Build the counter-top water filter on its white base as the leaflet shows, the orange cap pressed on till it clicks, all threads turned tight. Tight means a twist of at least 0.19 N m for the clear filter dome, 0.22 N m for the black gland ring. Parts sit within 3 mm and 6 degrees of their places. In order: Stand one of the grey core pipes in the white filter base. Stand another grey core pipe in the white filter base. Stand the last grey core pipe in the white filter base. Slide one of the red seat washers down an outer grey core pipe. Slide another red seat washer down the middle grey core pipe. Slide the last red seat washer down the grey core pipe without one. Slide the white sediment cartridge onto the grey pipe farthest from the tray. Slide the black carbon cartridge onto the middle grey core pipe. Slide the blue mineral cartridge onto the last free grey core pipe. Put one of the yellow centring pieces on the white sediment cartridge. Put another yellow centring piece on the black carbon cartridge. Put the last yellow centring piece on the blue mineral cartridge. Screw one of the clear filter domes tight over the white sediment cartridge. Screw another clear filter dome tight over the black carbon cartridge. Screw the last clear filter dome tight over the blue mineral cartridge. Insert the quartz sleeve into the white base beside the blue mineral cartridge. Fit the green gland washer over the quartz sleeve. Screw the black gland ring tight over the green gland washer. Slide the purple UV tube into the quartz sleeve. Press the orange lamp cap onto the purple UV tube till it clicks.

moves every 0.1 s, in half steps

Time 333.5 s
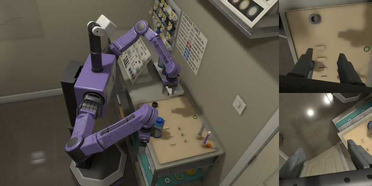C546 R517742404500600500513500599094e446726384 L564785531500600501600500507056e515697593

L453514353497432501500e503480376
L453514353497432501500e496486368
L454514355498432499500e489496368
L454516359500434500500
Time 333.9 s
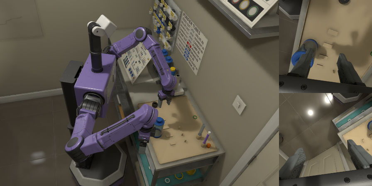C546 R518742404500600500513500599094e446726384 L555787504500600501588499548056e514694570

L459518372498440499500
L464520393497450501500
L477526428497466501500
L487530459497480501500
